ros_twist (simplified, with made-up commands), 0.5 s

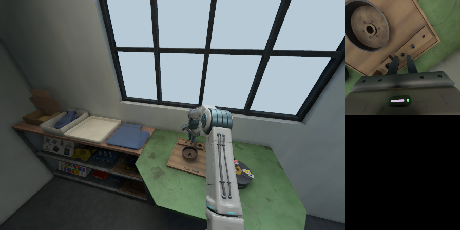R 683 -109 74, 0 0 -100, 90 44 0, 23. Base. Camera 12 137 735, 84 -13 -53, -15 -99 0

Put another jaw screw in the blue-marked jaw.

twist: {linear: {x: 0.000, y: 0.000, z: -0.017}, angular: {x: 0.00, y: 0.00, z: 0.00}}
gripper: {position: 0.023}
cmd_vel: {linear: {x: 0.000, y: 0.000}, angular: {z: 0.000}}
